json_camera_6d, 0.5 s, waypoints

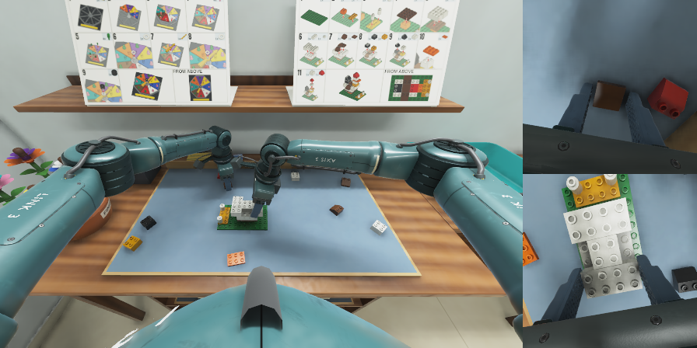R -19 94 540, -25 72 65, 1 -67 74, 62. L -135 37 691, 0 74 68, -31 -64 70, 41. Base. Head 0 42. Camera 511, 0 -74 -67
{"right": {"position": [-0.019, 0.094, 0.540], "rotation": [-0.968, -0.194, -0.162, 0.010, -0.670, 0.742], "gripper": 0.062}, "left": {"position": [-0.135, 0.037, 0.691], "rotation": [-0.949, 0.209, -0.234, -0.314, -0.643, 0.698], "gripper": 0.041}, "base": [0.000, 0.000, 0.000], "head": [0.000, 0.732]}

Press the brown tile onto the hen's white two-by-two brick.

{"right": {"position": [-0.019, 0.094, 0.540], "rotation": [-0.967, -0.195, -0.163, 0.010, -0.670, 0.742], "gripper": 0.077}, "left": {"position": [-0.134, 0.038, 0.692], "rotation": [-0.950, 0.209, -0.234, -0.313, -0.641, 0.701], "gripper": 0.003}, "base": [0.000, 0.000, 0.000], "head": [0.002, 0.732]}
